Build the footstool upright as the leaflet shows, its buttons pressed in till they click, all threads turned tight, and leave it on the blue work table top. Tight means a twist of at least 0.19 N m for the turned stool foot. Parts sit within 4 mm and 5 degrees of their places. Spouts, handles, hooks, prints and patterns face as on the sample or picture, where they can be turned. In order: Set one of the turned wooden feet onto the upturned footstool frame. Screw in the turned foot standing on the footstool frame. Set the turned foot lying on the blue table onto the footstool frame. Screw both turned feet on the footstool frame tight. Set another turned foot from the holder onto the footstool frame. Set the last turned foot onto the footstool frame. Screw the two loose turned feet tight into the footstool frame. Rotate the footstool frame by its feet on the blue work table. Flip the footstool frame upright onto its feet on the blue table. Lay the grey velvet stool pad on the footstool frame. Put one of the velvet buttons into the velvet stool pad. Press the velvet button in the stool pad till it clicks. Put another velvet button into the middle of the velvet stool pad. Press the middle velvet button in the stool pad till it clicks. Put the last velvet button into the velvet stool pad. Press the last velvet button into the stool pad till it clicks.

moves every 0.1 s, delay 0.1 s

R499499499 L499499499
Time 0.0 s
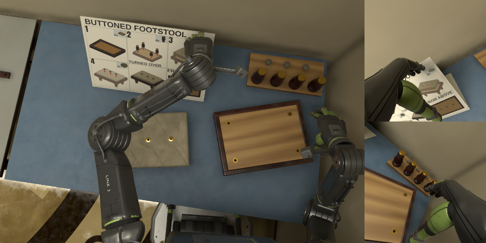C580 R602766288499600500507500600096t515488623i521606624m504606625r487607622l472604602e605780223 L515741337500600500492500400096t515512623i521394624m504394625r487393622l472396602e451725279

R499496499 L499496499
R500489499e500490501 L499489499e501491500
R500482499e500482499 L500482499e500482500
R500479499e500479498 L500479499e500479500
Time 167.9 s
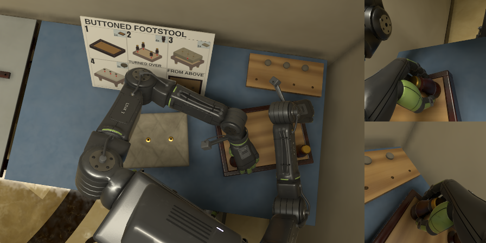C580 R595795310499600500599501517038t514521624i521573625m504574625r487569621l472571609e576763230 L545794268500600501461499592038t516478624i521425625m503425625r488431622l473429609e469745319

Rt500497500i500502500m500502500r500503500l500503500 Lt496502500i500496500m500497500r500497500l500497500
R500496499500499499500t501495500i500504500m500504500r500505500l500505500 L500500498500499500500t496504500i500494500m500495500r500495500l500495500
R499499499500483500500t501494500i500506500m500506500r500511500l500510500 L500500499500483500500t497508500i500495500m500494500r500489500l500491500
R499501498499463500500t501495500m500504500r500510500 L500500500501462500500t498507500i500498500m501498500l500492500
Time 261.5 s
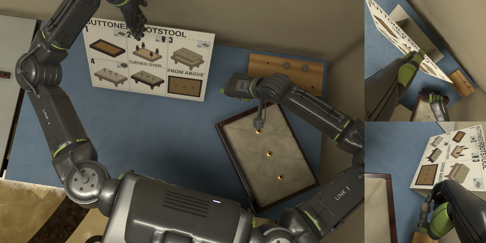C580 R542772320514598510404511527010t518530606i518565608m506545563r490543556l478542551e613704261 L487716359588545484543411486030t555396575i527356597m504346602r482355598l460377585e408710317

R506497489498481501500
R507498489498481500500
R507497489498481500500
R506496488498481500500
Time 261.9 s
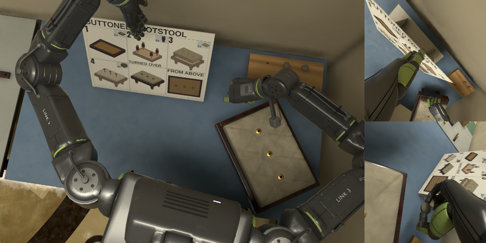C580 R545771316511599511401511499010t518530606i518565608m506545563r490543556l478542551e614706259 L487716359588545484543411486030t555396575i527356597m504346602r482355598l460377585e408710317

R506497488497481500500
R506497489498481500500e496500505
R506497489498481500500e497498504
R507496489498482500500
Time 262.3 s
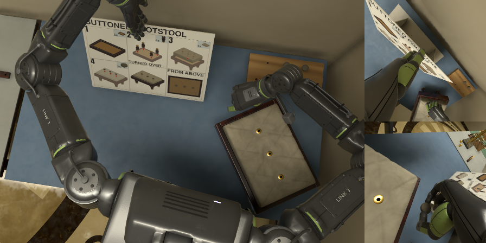C580 R548770312508599511405511471010t518530606i518565608m506545563r490543556l478542551e613707260 L487716359588545484543411486030t555396575i527356597m504346602r482355598l460377585e408709317

R507497489497482500500
R506496489498481500500
R506497489498481500500t499505498
R506497489498481500500
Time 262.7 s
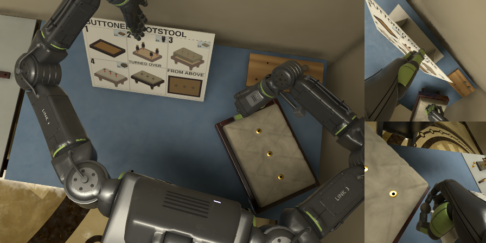C580 R550769307505599510417510445010t518530606i518565608m506545563r490543556l478542551e612707261 L487716359588545484543411486030t555396575i527356597m504346602r482355598l460377585e408709317

R506496489498481500500
R506496489498482500500e495496507
R507496489497482500500
R507497489497481500500
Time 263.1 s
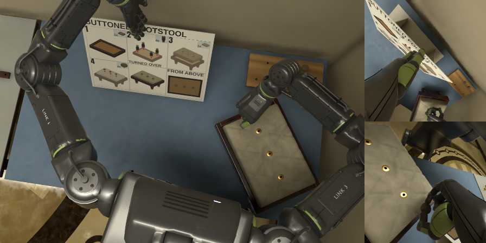C580 R553768303503600508435508424010t517530606i518565608m506545563r490543556l478542551e611707263 L487716359588545484543411486030t555396575i527356597m504346602r482355598l460377585e408709317

R506497489498481500500
R506497489498481500500
R506496489498482500500
R506496489498482500500
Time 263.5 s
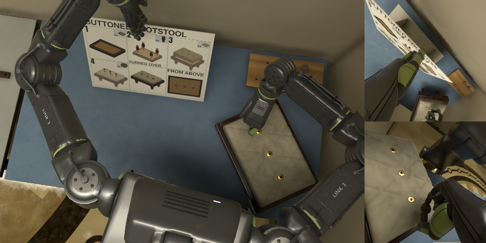C580 R555767299501600505459505409010t517530606i518565608m506545563r490543556l478542551e610706264 L487716359588545484543411486030t555396575i527356597m504346602r482355598l460377585e408709317

R506497489498481500500e495495506
R506497489498481500500
R506496489498482500500
R506497489498482500500
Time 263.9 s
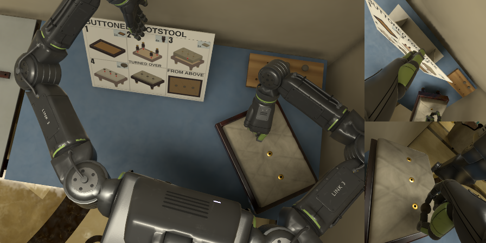C580 R558766294500600503485503401010t517530606i518565608m506545563r490543556l478542551e609705266 L487716359588545484543411486030t555396575i527356597m504346602r482355598l460377585e408709317

R506497490498483500500e497491504
R505497492498486500500e497489504
R503497494498490500500e498491503
R501498496499495500500e498495502
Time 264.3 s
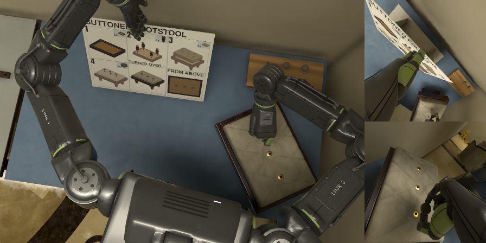C580 R560765291499600500508500400010t517530606i518565608m506545563r490543556l478542551e608702267 L487716359588545484543411486030t555396575i527356597m504346602r482355598l460377585e408709317

R501499498
hold
hold
R499506500
R497513502
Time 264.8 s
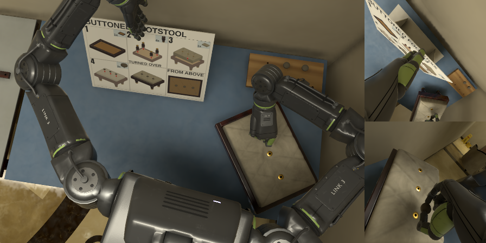C580 R560765290500600500511500401010t517530606i518565608m506545563r490543556l478542551e608701267 L487716359588545484543411486030t555396575i527356597m504346602r482355598l460377585e408709317

R498514503
R499511502
R499509500501500500500
R500508499
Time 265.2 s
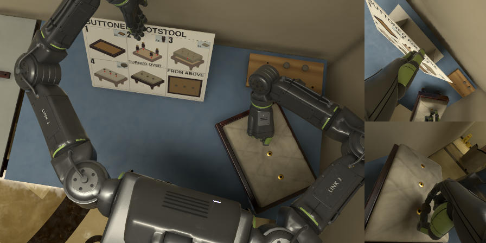C580 R559771292500600499511499401010t517530606i518565608m506545563r490543556l478542551e606704269 L487716359588545484543411486030t555396575i527356597m504346602r482355598l460377585e408709317

R501504498
hold
hold
R500499499
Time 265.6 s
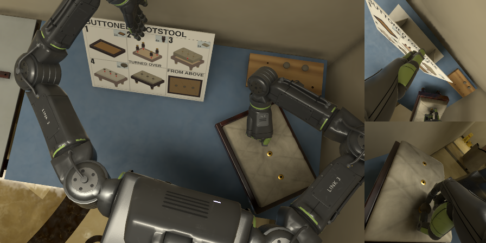C580 R559773292500600500511500401010t517530606i518565608m506545563r490543556l478542551e606705269 L487716359588545484543411486030t555396575i527356597m504346602r482355598l460377585e408709317

hold
R500501499
R500502499
R501503499
R501503499
R500503498
